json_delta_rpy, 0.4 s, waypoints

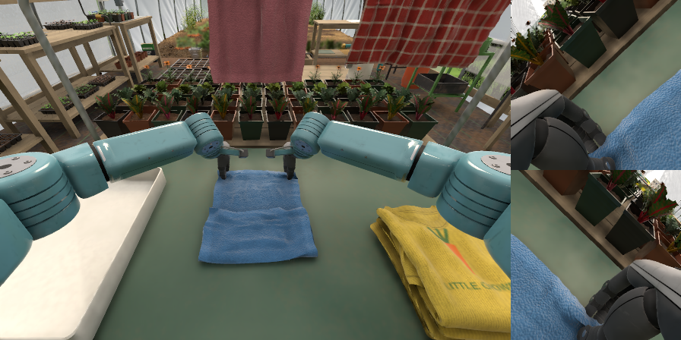R 706 -102 17, -2 0 -100, 100 0 -2, 11, tips 15 33 125, 21 59 126, 4 60 125. L 710 95 17, 0 -1 -100, -100 0 0, 14, tips 15 -32 124, 21 -61 125, 4 -60 125. Base. Head 0 40. Camera 206 0 449, 77 0 -64, 0 -100 0

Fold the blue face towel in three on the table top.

{"right": {"position": {"x": -5.1, "y": 0.0, "z": -2.7}, "rotation": {"roll": 0.0, "pitch": 0.4, "yaw": 0.0}, "grip": 0.00, "thumb": {"thumb_x": 0.0, "thumb_y": 8.8, "thumb_z": 0.1}, "index": {"index_x": 0.1, "index_y": -10.3, "index_z": -0.5}, "middle": {"middle_x": 0.0, "middle_y": -7.8, "middle_z": 0.5}}, "left": {"position": {"x": -5.3, "y": 0.6, "z": -3.3}, "rotation": {"roll": 0.0, "pitch": 0.1, "yaw": 0.0}, "grip": 0.02, "thumb": {"thumb_x": 0.1, "thumb_y": -4.0, "thumb_z": 0.0}, "index": {"index_x": 0.0, "index_y": 7.0, "index_z": 0.1}, "middle": {"middle_x": 0.0, "middle_y": 7.7, "middle_z": 0.1}}}
